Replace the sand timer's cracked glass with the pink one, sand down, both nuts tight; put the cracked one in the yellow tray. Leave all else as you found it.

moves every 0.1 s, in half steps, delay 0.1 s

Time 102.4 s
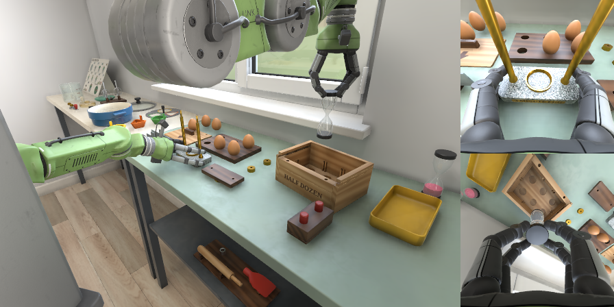C526 R562535405499600500402499519021t518482647i518519647m482519647r482480647e512495351 L459592446566542562569500427102t518563649i518445651m482428646r482579643e388543339

R562506412500530500500i500500499 Lr500467509
R559508408500532500500 Lt500496501i500517501m500526506
R557508407498532498500i500501500r500500499
R553508407498530498500
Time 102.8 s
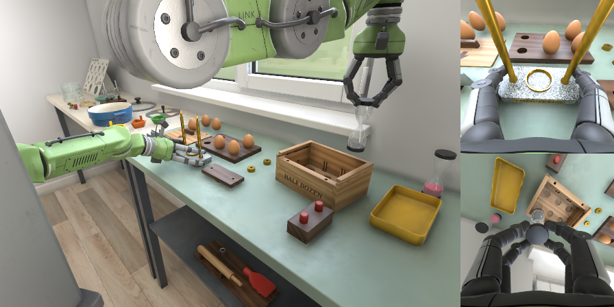C526 R576537386499600501409499541021t518482647i518519646m482519647r482480647e516497343 L459592446566542562569500427102t518563649i518445651m482428646r482579643e388543339

R548508406498530500500 Lt500496500
R544510407500530500500m500499500
R538508416500526498500
R531506432498522498500 Lt500497501
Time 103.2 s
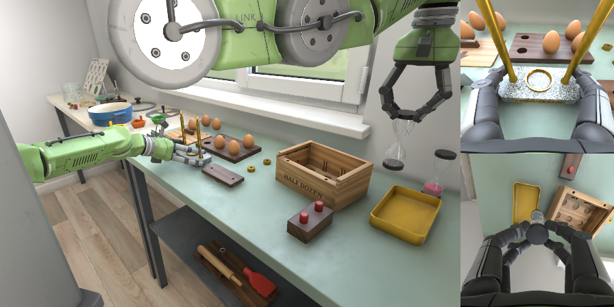C526 R586539367499600501420499560022t518482647i518520646m482519647r482480646e519499337 L459592446566542562569500427102t518563649i518445651m482428646r482579643e388543339

R521504449498516498500 Lt500498501i500515501m500523506r500469509
R514500467500510498500 Lt500499500i500513501m500522505r500471508
R507498481500506500500
Lt500498500i500514501m500524505r500469508
